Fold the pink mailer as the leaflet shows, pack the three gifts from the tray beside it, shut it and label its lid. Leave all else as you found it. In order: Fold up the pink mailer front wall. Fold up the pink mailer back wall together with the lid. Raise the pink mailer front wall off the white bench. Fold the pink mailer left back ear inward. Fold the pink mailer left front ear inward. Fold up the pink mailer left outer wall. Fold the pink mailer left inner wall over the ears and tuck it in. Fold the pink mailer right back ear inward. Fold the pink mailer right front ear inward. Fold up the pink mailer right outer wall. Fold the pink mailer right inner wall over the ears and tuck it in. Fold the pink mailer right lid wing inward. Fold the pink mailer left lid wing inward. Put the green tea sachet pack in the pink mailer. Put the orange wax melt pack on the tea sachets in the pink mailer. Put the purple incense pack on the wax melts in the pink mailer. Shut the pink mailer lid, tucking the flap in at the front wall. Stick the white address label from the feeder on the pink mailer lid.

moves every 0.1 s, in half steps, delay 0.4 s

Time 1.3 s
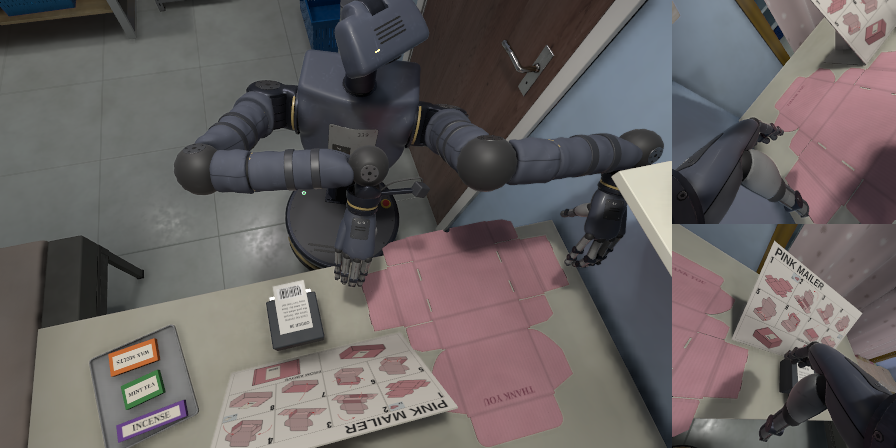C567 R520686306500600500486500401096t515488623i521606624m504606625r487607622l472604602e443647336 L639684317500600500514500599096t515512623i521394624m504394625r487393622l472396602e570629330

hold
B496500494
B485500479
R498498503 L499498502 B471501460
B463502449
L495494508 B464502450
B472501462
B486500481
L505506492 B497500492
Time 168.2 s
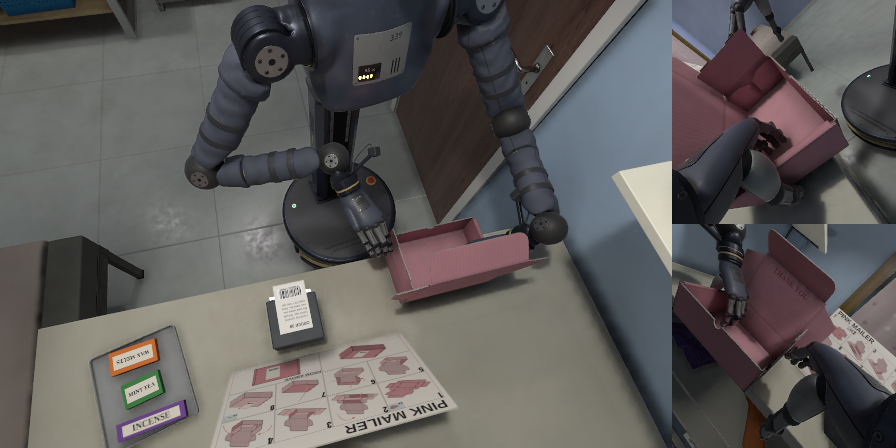C567 R532710328519594472553466423096t515489623i521607624m504605625r487605621l472603603e430688359 L600729319503600499598497518068t515495624i521412625m504412625r487417622l472415609e623686397

Ri501498501
hold
Ri501498501
R504504498
Ri501498501
hold
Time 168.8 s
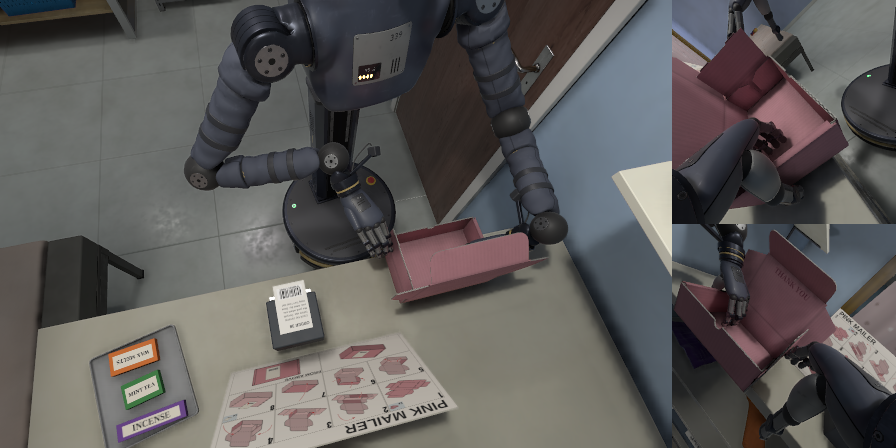C567 R532710328519594471553465422096t515489623i521606624m504605625r487605621l472603603e430688359 L600729319503600499598497518068t515495624i521412625m504412625r487417622l472415609e623686397

hold
R501494487502484504500t500502500i500498500m500499500r500498500l500499501
R498486477506470506500t500508502i499495501m500497500r500495500l500497502
R495482471507464507500t500518504i499490502m500492501
R497484472507462507500t500518503i500491501m500492500r500496500l500497502
R498484473506462506500t500519502i500490501m500493500
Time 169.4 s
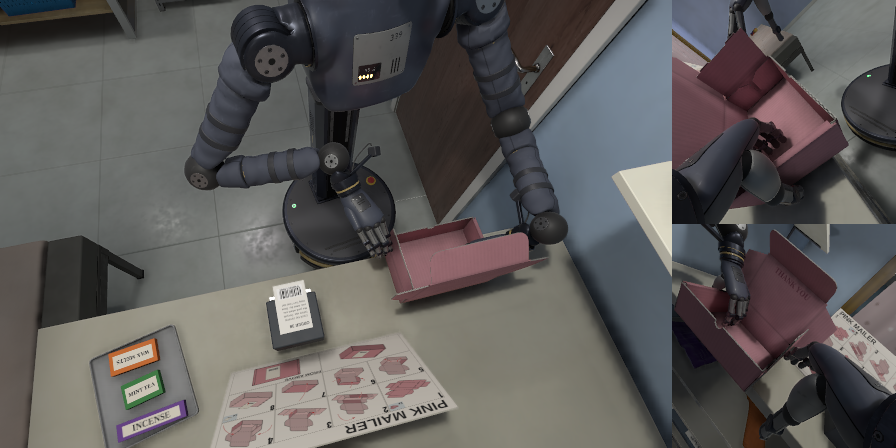C567 R532709327520594474559467426096t515491624i521601625m504604625r487604621l472602604e429686357 L600729319503600499598497518068t515495624i521411625m504412625r487417622l472415609e623686397

R496484473506464506500t500510500i500495500r500496500l500497501
R496484473507464507500t500512499i500494500m500495500l500498501
R498484473507464507500t500505499i500497500m500497500r500495500l500497501
R502488475506462506500t501509498i500495500m500495500r500497500l500498501
R505490474505462503500t500503498i501497499m500496500r500496500l500497502
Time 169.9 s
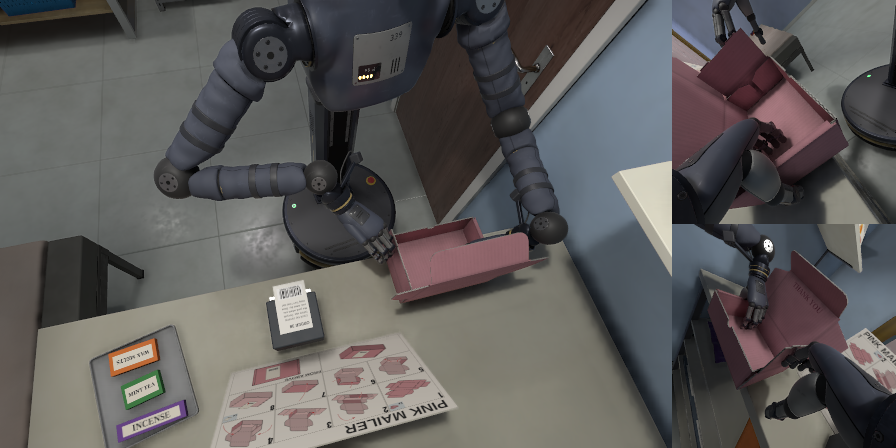C567 R530705321521597484581474447062t515514627i520588627m504595625r487598621l472597606e420669343 L600729319503600499598497518068t515495624i521412625m504412625r487417622l472415609e623686397

R507492474503464502500t499489498i501499498m500492500r500490500l500492502
R511494476502464501500t499486499i501502499r500492500l500492502
R512496477500462500500t500485499i500507499m500501500r500499500l500499500
R512494477501462498500t500494500i500504500m500501500r500501500l500500499
R512494477503462499500m500502500r500500501l500500499
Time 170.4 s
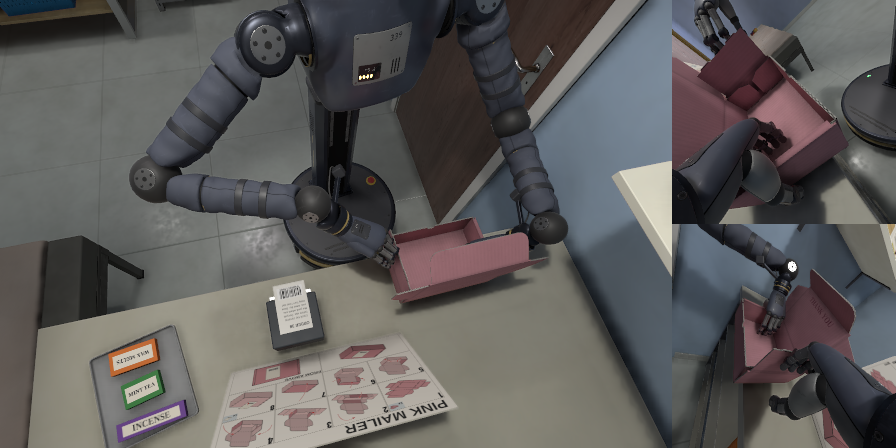C567 R531701315520598496596480480051t515517625i521582626m504584625r487587621l473588610e419656334 L600729319503600499598497518068t515495624i521412625m504412625r487417622l472415609e623686397

R514496478502464501500t500501500m501500500r500497500l499502499
R518498483500470500500t500506500i500497500m500499500l498504498
R525500490500478500500t500510500i500495500m500498500r500497500l498503498
R534506498500488500500t501516499i500492500m500496500l499503498
R540510504t501512499i500493500m500496500r500498500l499502498
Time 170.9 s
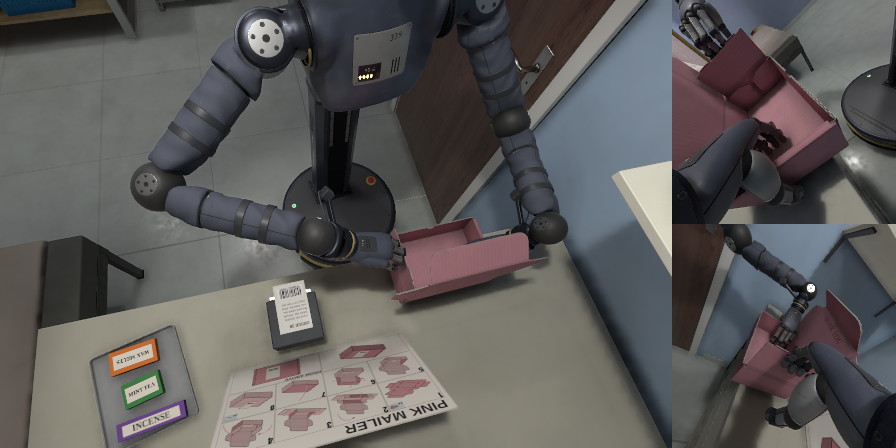C567 R533699310520598503597480513062t515508624i521586625m504584625r487585622l474582611e425653327 L600729319503600499598497518068t515495624i521412625m504412625r487417622l472415609e623686397

R539514506t500494500i500501500m500501500e529506485
R537518505l500498499
R536522504m500505500l500501499
R533528504m500505500
R528532501m500502500
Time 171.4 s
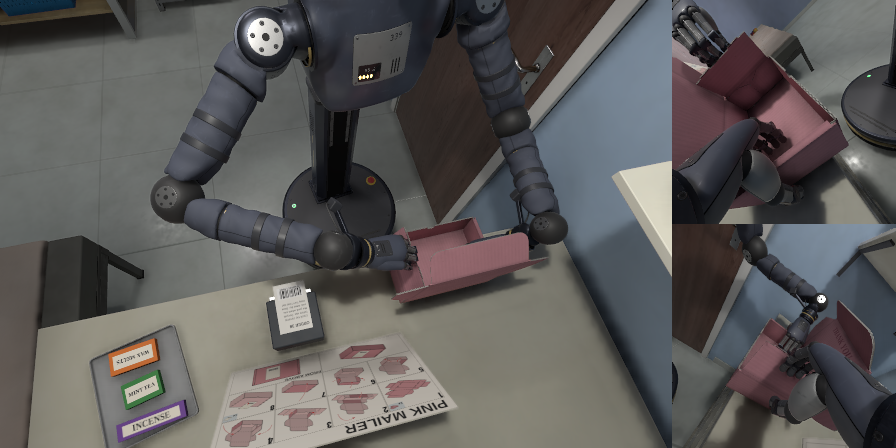C567 R542701311520598504596479520046t516518624i521580626m504578625r487582622l473583609e433655323 L600729319503600499598497518068t515495624i521412625m504412625r487417622l472415609e623686397

R523530501i500504500
R519528500
R514530500i500504500m500499500
R513530499i500504500
R513530499
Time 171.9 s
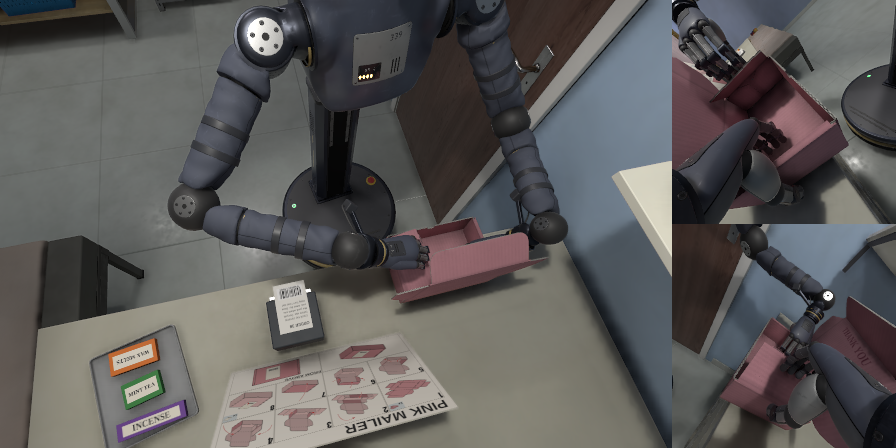C567 R548707313520598504596479520054t515512624i521580625m504583625r487582622l473584609e440659321 L600729319503600499598497518068t515495624i521412625m504412625r487417622l472415609e623686397

R508530498i500499500m500500501
R505530496t500502500i500496500m500499501r500498500l500498500
R505530496500500507500t500505500i500498500
R504530498499500513500t500512499i500495500m500497500r500495500l499495500
R502526497496500517500t501521497i500491499m500495499
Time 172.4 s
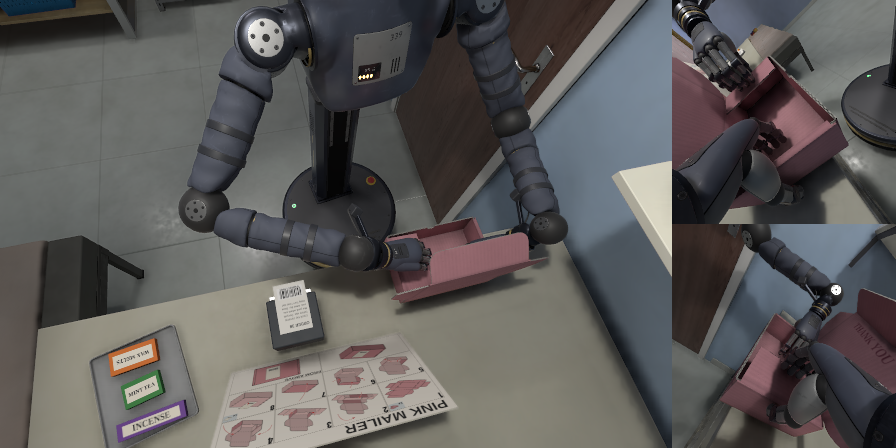C567 R551714314520598504596479520055t515512624i521583625m504581625r487582622l473584609e443663322 L600729319503600499598497518068t515495624i521412625m504412625r487417622l472415609e623686397

R502526497498500518500t501513498i500495499m500497499
R503524495498498518500t501507499i500499500
R503526495497498515500t501506499
R503524495497496512500t501511499i500495500m500494500r500495500l500496500
R500522496499494509500t500512499i500494500
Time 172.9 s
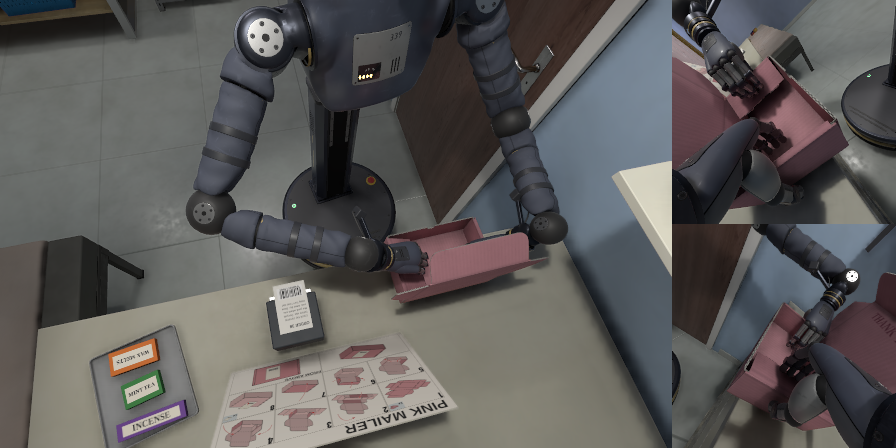C567 R550720313510599502597490520043t515519624i521576625m504578625r487577622l472579609e446664321 L600729319503600499598497518068t515495624i521412625m504413625r487417622l472415609e623686397

R500516496t500513498i500493499m500495500r500496500l500496500
R503510495501498503500t500515497i500493499m500495500r500496500l500496500
Rt501516497i500493499m500496500l500496500
Rt501517496i500493499m500496499r500497500l500497500
Rt500512498i500497500m500498500r500498500l500498500
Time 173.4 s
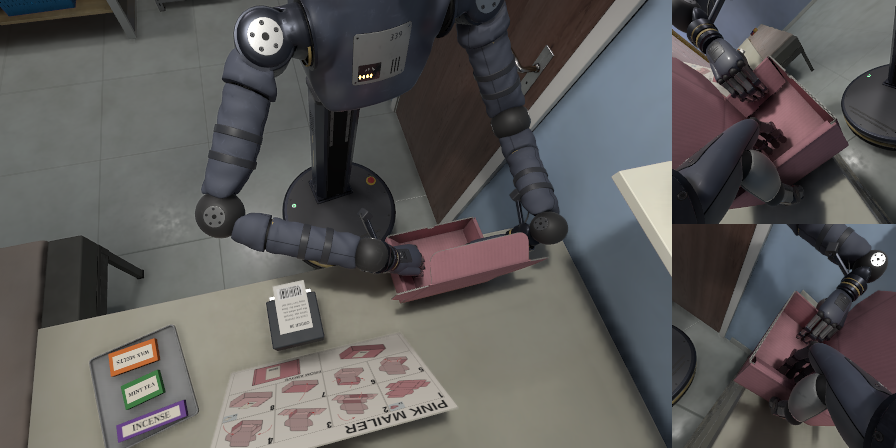C567 R549724313500600500597500524033t516524624i521571625m504572624r487572622l472574609e450664319 L600729319503600499598497518068t515495624i521412625m504413625r487417622l472415609e623686397

Rt501518495i500494499m500497499
R507504497t501519495
R504504498501498498500t501522494i500491498m500495499r500498500l500497500
R504504498501496498500t501522494
R504504498501494498500t501523493i499491497m500495499r500497500l500497500
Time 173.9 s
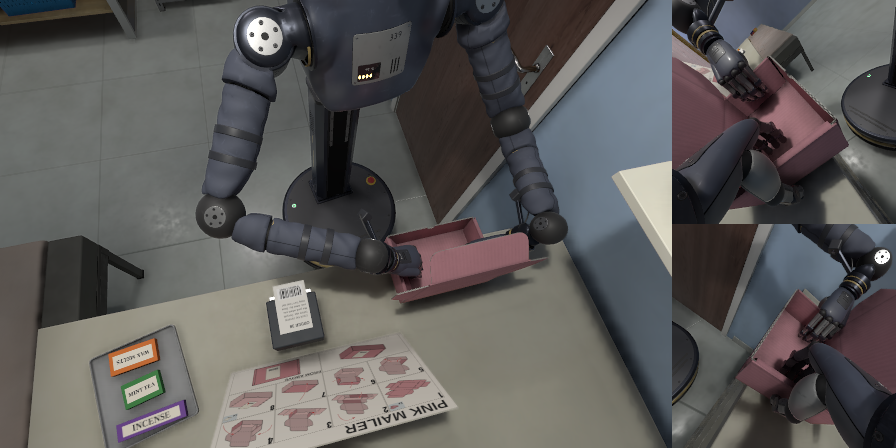C567 R549724313499600500597501524028t516526624i521568625m504569624r487568622l472570609e451663319 L600729319503600499598497518068t515495624i521412625m504413625r487417622l472415609e623686397

R503504495t501523492i499490497m500495499r500497500l500498500
R502504497500496500500t501524492i500489497
R500504496500494500500m501495499
R500504496t501524491i500488496m501494498
R499504494503494499500t501526490i499485495m501492498r500497500l500497500
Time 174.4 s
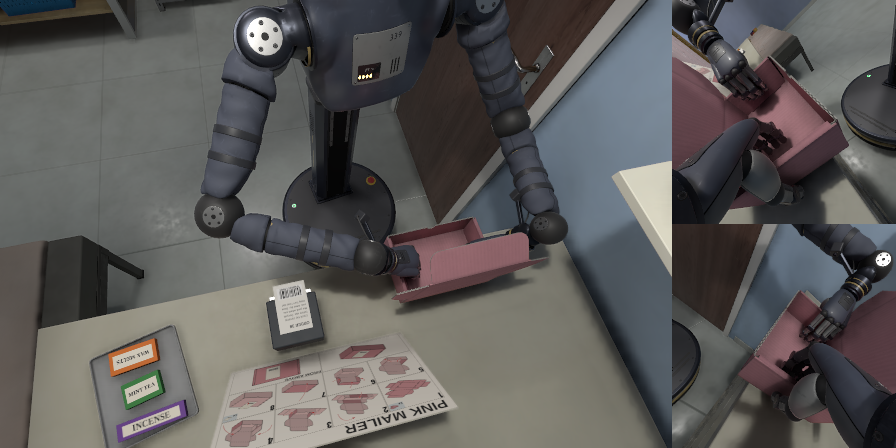C567 R547724312500600500596500527019t516531623i520565624m504565624r487565622l472567609e450663319 L600729319503600499598497518068t515495624i521412625m504413625r487417622l472415609e623686397

R499504494t501526490i499484495m500491498
R500504496500496500500i499484495r500497500
R500504496501498498500
R502502497504498491500t501523490i500487496m500495499r500498500l500498500
R502500497506500483500t501523490m500494498r500498500l500497500
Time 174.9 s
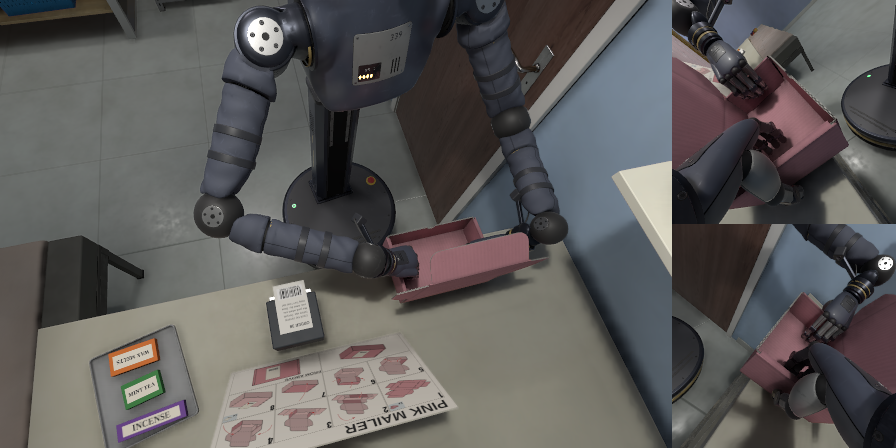C567 R546724312500600500595500532010t517536622i521562624m504561624r487562622l472564609e449663319 L600729319503600499598497518068t515495624i521412625m504413625r487417622l472415609e623686397

R502500497507500481500i500486495r500498500
R503500495506500483500t501523490m500495498r500498500l500498500
R505498496505500484500i499486495m501494498r500498500l500498500e487506509
R505498496504500486500
hold
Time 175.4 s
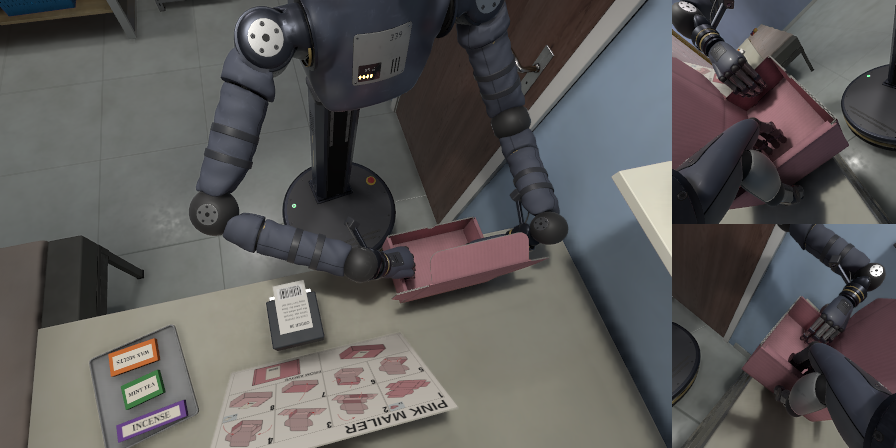C567 R545725312511599504594489532004t516540622i521559624m504558623r487559622l472561609e446665322 L600729319503600499598497518068t515495624i521412625m504413625r487417622l472415609e623686397

hold
Rr501495498
hold
hold
L502524504504500493500
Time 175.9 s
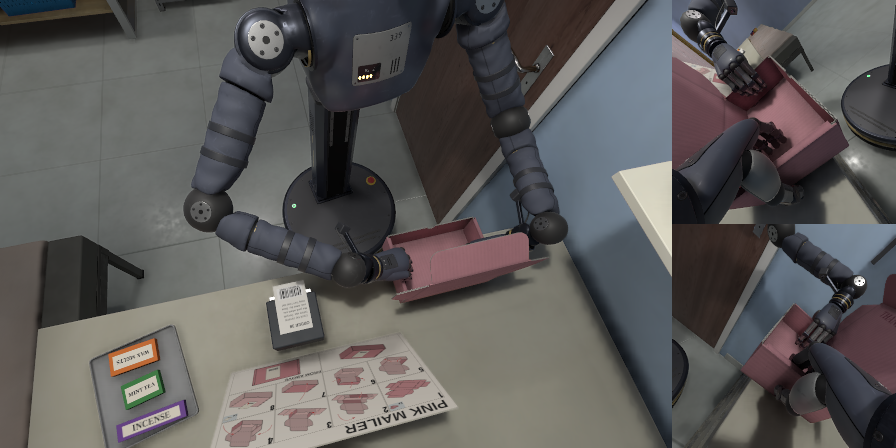C567 R545724312518598506593481532004t516540622i520559624m505558624r488557622l472559609e443666324 L600729319503600499598497518068t515495624i521412625m504413625r487417622l472415609e623686397

R507500497 L503516502
R505500496500500500500 L502508501502500494500
R502500497 L500500500500500496500
R499502497t500521490 L496492500499500497500
R492502497 L491488496498500499500
R482502495 L481490493t500502500i500498500m500497500r500492500l500494499
R471502493500502500500 L470496488500502500500l500492499
R455502488500504500500t500520491i500484493m500493497 L457500482500504500500m500497500
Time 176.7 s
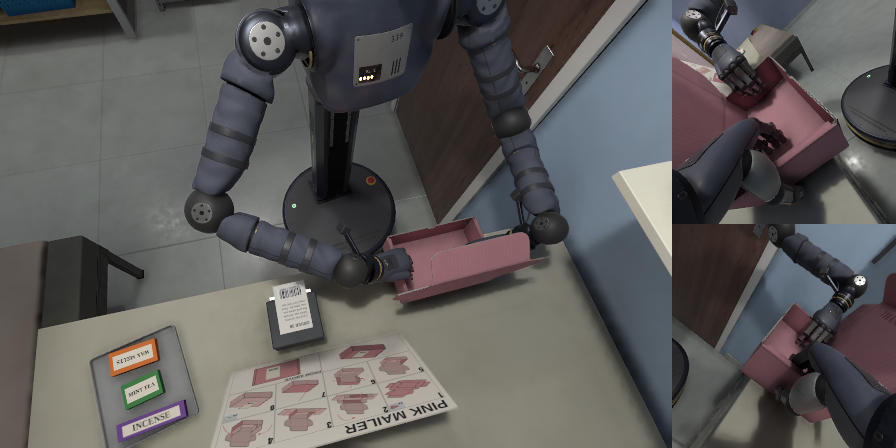C567 R546724311517598506593482532003t516540622i520559624m505558624r488557622l472559609e443666324 L600728319503600500598497519068t515495624i521412626m504413625r487417622l472415609e623686398

R444502483500504500500 L446500477501504498500
R439502484500504500500 L439500477501504498500
R439502484 L439500477
R439502484500504500500 L440502478500502500500
R440502483e461480516 L443500478499504502500
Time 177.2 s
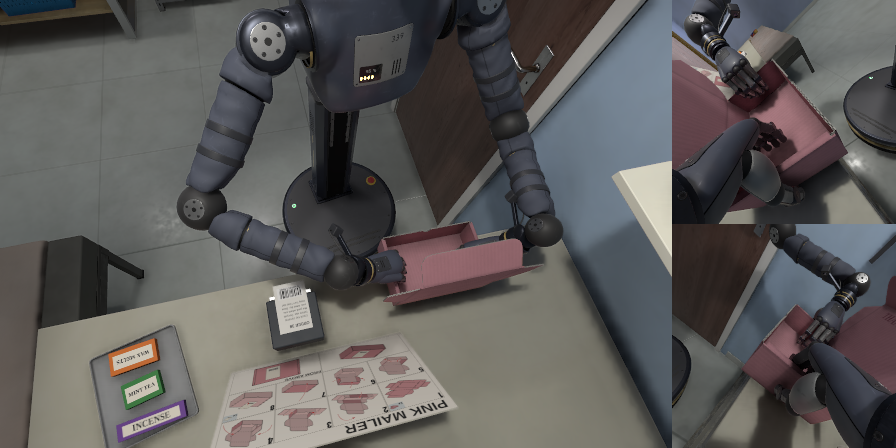C567 R537724309517598506594482530003t516540622i521559625m504558624r488557622l472559609e436664326 L591727315503600500599497517072t515497625i521410626m504410625r487409622l472408608e619686393

R441502484500504500500 L443500478499504502500
R446502484t500520492r500495498 L447500478500504500500
R455502488502502501500 L456502484
R468502491 L467502488
R483502496500502500500 L483500494
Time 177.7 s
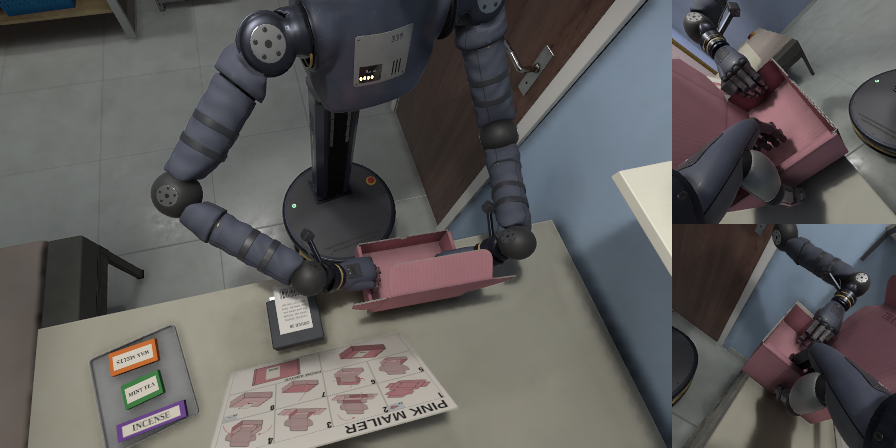C567 R522724305518598505594482528003t516540622i521559625m504558624r488557622l472559609e425660331 L576726310503600500599497514072t515497624i521410626m504410625r487409622l472408608e610686385

R496502500
hold
hold
hold
Re504524512
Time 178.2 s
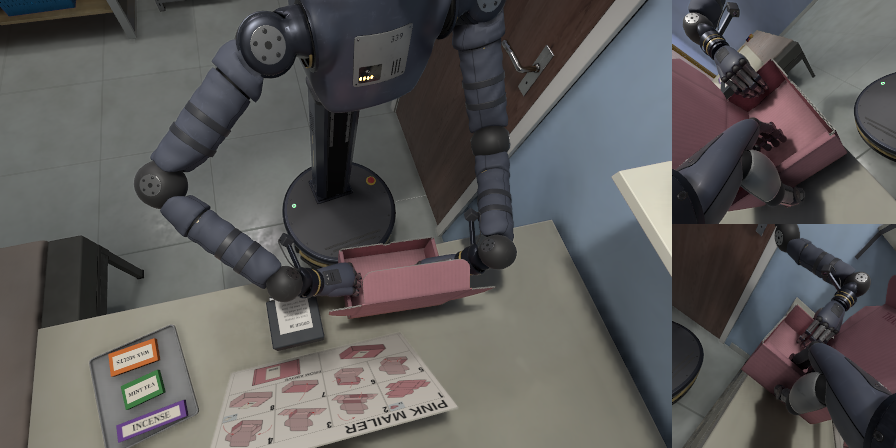C567 R513724302518598505595482525003t516540622i521559625m504558624r487557621l472559609e421658334 L567727306503600500599497512072t515497624i521410626m504410625r487409622l472408608e606686382

Re506542523
R502502501e509546527
Re512546526
Re515548529
Re518548528
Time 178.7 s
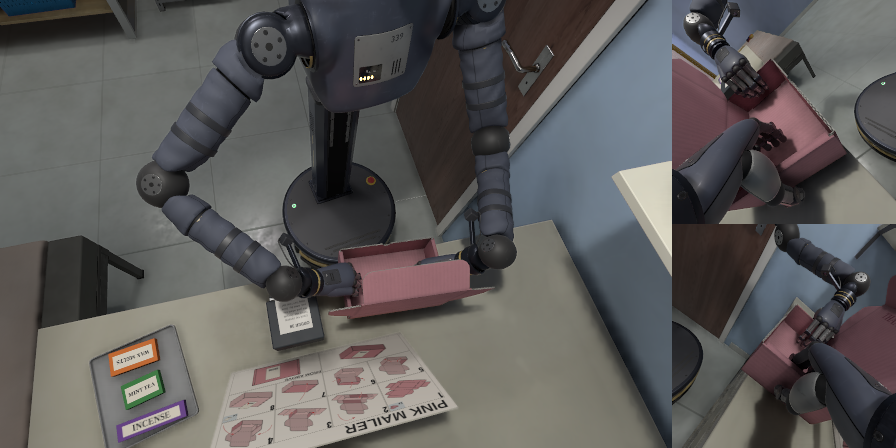C567 R513724302518598505595482526003t516540622i521559625m504558624r487557621l472559609e421662336 L567727306503600500599497512072t515497624i521410626m504410625r487409622l472408608e606686382

Re521550530
Rt499519492e525550531
Re532550532
Re536550533
R500502500e540550530
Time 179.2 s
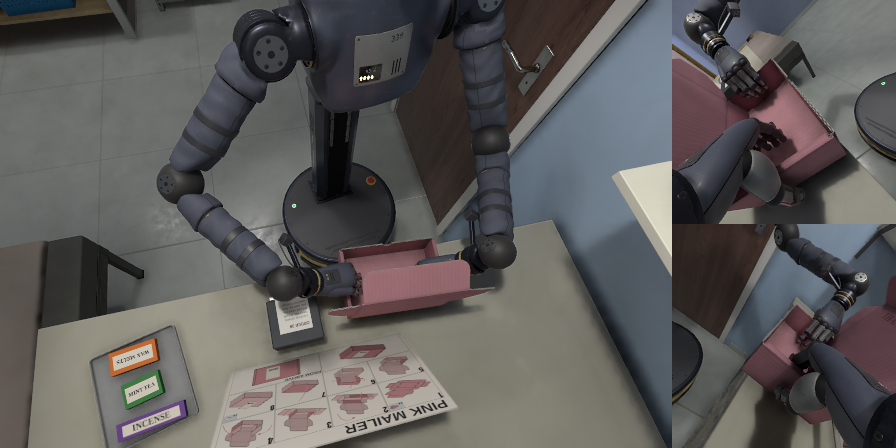C567 R513724302518598505595482525003t516540622i521559625m504558624r487557621l472559609e425674344 L567727306503600500599497512072t515497624i521410626m504410625r487409622l472408608e606686382

Re529534521
hold
hold
Rr501494497
hold
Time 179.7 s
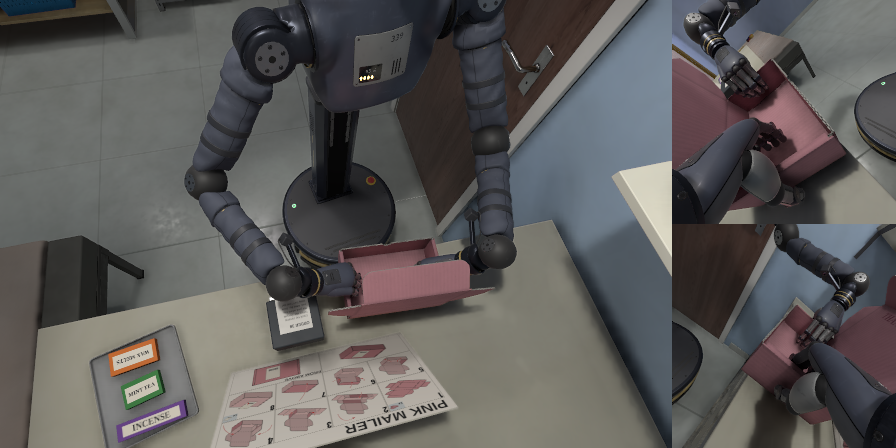C567 R513724302518598505595482525003t516540622i521559625m504558624r487556621l472559609e433686351 L567727306503600500599497512072t515497624i521410626m504410625r487409622l472408608e606686382

Rt499514494i499488495m500495498r501496498
Rt500505498i500496498m500498499r500499500 L502500494499500497500
Rt500499500i500501500m500501500r500501500l500501500 L505500489502500494500
Rt500498500i500502500m500502500r500502500l500503500 L505508489502498494500
R501500498t500497500i500503500m500503500r500503500l500504500 L504516491500498496500
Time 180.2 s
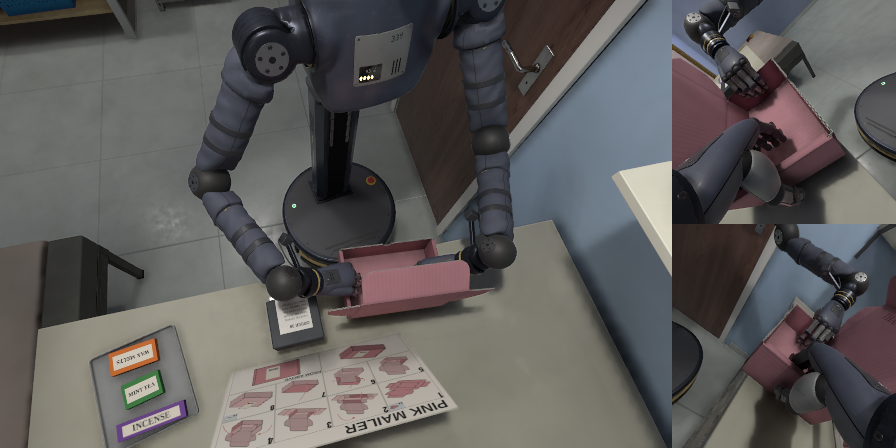C567 R513724302518598505595482525004t516540622i521559625m504558624r488556621l472559609e434687352 L567727306503600500599497512072t515497624i521410626m504410625r487409622l472408608e606686382

R500486500t500496500i500504500m500504500r500504500l500505500 L503522495
R502470501t499492501i500505500m500505500r500508500l500507500 L503524499
R501454498t499492502i500503501 L503530502i499499500
R500446496501500498500i500501501m500503501 L503534502
R497452498503502492500t500497501
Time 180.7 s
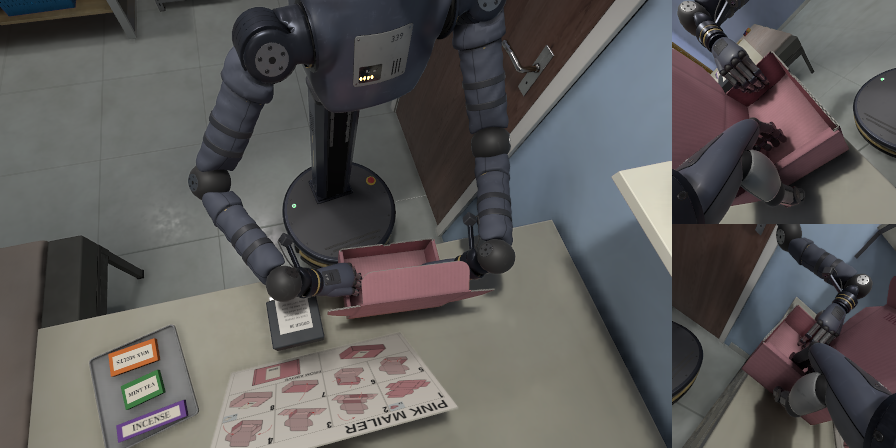C567 R513723303518598505595482526013t516535623i521564625m504563624r488561621l473564609e433686351 L568728304506600500599494513072t515497624i522410625m505410625r487409622l472408608e605684379

R493464500504506486500 Li499498500m499498501
R489482502505510477500
R486498503507514471500
R486506503506516468500 Li499497500m499497501
R486510503506514468500
